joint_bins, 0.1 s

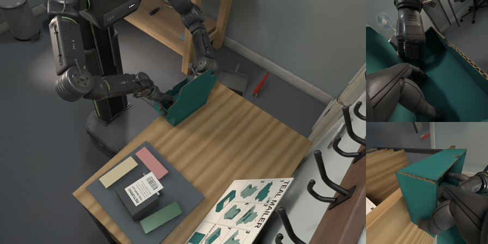R joints 71 39 -119 112 -3 -48 21, 478 -98 857, 71 -28 -65, 16 96 -24, 19, tips 13 23 104, 18 56 105, 3 51 104, -10 50 102, -23 52 92. L joints 39 22 -56 79 72 -63 -52, 484 24 834, 0 0 -100, -4 100 0, 71, tips 13 1 105, 17 -82 105, 3 -83 104, -11 -84 102, -24 -84 88. Torso joints 799. Base. Camera 928 -659 1868, -31 47 -83, 77 64 7

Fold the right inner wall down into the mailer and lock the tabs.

122 133 132 128 115 134 135 6 128 130 127 128 127 128 128 127 128 128 127 128 128 127 128 128 128 128 128 128 128 128 229 128 128 128 128 128 128 128 128 128 128 128 128 128 128 128 128 128 128 128
